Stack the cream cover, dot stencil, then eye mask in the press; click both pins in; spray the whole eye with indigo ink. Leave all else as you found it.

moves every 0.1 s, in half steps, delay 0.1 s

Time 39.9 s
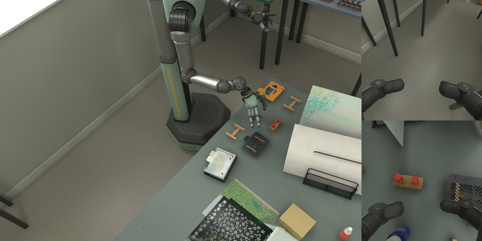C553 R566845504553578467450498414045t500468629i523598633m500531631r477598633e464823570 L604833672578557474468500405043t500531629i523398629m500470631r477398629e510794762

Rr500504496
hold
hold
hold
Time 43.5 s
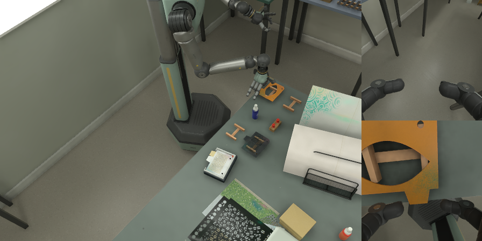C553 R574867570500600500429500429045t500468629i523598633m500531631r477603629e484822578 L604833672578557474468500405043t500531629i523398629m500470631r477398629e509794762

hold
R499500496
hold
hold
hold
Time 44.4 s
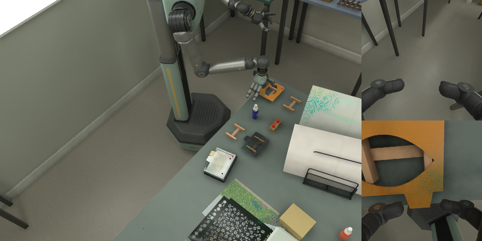C553 R573872571499600500431500428045t500468629i523598633m500531631r477603629e484822579 L604833672578557474468500405043t500531629i523398629m500470631r477398629e509794762

R498510500
hold
hold
Rt500504500i500505496m500498500
Rt500507500m500495500
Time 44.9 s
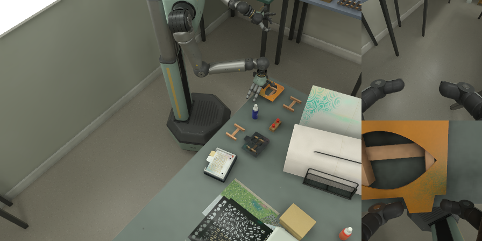C553 R573874571500600500431500428045t500468629i523598633m500531631r477603629e483822580 L604833672578557474468500405043t500531629i523398629m500470631r477398629e509794762

hold
Rm500495500
Rt500503499m500495500
Rt500503499m500495500
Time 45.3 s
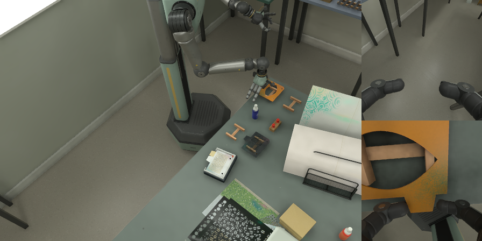C553 R573874572500600500431500428034t500474630i523601630m500526631r477603629e483822580 L604833672578557474468500405043t500531629i523398629m500470631r477398629e509794762

Rm500495500
Rt500502500m500495500
Rt500499499m500499499r500499501
Rt500500499i500499501m500497498r500495504
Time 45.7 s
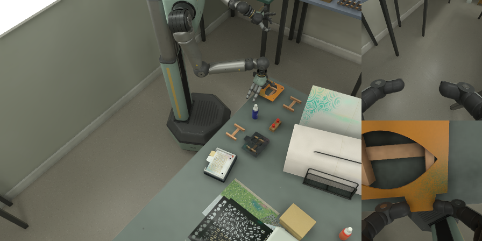C553 R573874572500600500431500428028t500475629i523602630m500521631r477603629e483822580 L604833672578557474468500405043t500531629i523398629m500470631r477398629e509794762

Ri500497502r500494505
Rt500502499i500496503m500497499r500494505
Ri500497503r500494504
Ri500494504r500494504
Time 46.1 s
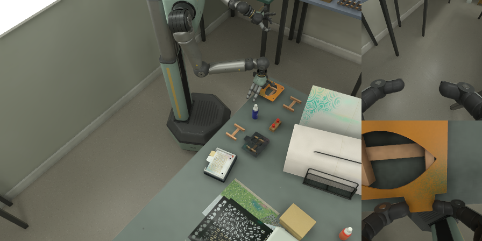C553 R573874571500600500431500428028t500475629i523598633m500521630r477596634e483822580 L604833672578557474468500405043t500531629i523398629m500470631r477398629e509794762

hold
R498494498r500497502
R504468491499496496500i500497502r500498502
R510440482496490491500
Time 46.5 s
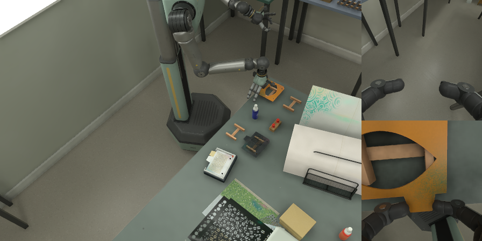C553 R573873571500600500431500427028t500475629i523592637m500521630r477592637e483822580 L604833672578557474468500405043t500531629i523398629m500470631r477398629e509794762

R521430470493482486500
R530428455492474482500
R536428449490472479500
R536428447490472479500
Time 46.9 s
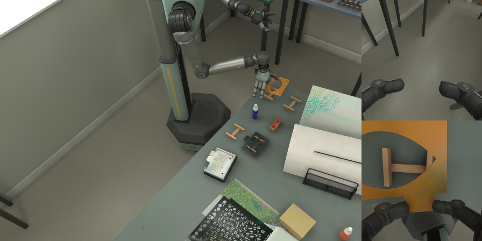C553 R580856562514599495446503416028t500475629i523591638m500521630r477591638e485821576 L604833672578557474468500405043t500531629i523398629m500470631r477398629e509794762

R539426445488472479500e522494503
R536430449488472479500e523494509
R528442457492476480500e521496509
R522454466493480484500e517496508
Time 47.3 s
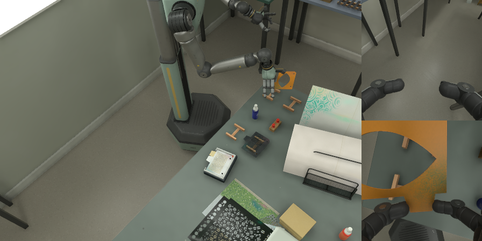C553 R588842552529595492463503407028t500475629i523591638m500521630r477591638e489820576 L604833672578557474468500405043t500531629i523398629m500470631r477398629e509794762

R510476482494488490500
R501492494
hold
R498498500
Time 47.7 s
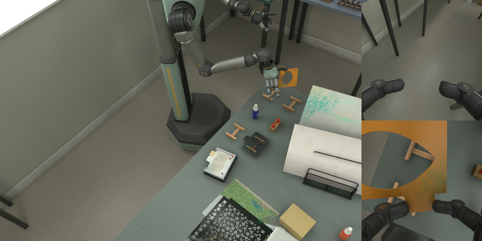C553 R590838549535593491470502405028t500475629i523591638m500521630r477591638e491820578 L604833672578557474468500405043t500531629i523398629m500470631r477398629e509794762

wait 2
B500498497
B498492486
B495484472
B493476457
